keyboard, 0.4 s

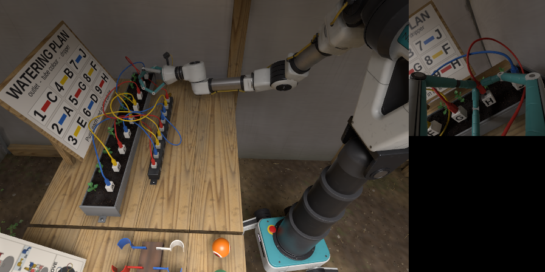R -313 659 914, -97 22 10, 24 84 48, 8, tips 0 -7 166, 13 8 168, -8 2 166. Base. Camera 786, 0 76 66, 100 -1 0

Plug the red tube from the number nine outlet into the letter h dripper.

> d1 f2 l1 x8
